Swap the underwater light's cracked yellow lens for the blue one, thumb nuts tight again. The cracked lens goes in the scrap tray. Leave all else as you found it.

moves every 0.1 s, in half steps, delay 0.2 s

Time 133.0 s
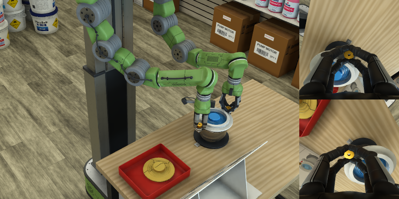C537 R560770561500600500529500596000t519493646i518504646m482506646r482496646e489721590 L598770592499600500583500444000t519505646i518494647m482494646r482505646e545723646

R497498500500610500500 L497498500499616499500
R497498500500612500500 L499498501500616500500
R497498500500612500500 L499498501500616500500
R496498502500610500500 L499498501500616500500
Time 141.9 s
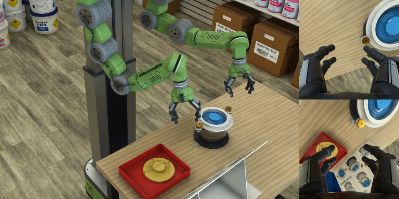C537 R542749547522597485597478495070t519457647i518544646m482543647r482457646e475733589 L609752601516598491402514486070t518543646i518457647m482457646r482543646e540701655

L499498501
hold
hold
hold
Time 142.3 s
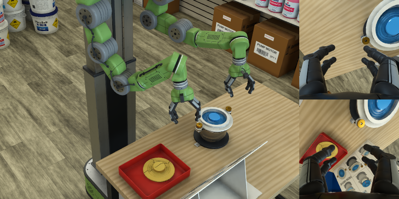C537 R542749547522597485597477495070t519457647i518544646m482543647r482457646e475733589 L609752601516598491402514486070t518543646i518457647m482457646r482543646e540701655

hold
hold
hold
hold
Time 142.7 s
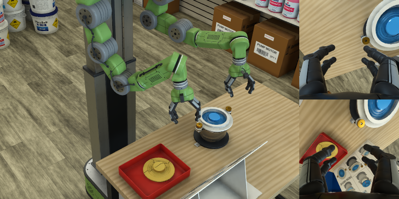C537 R542749547522597485597477495070t519457647i518544646m482543647r482457646e475733589 L609752601516598491402514486070t518543646i518457647m482457646r482543646e540701655

done
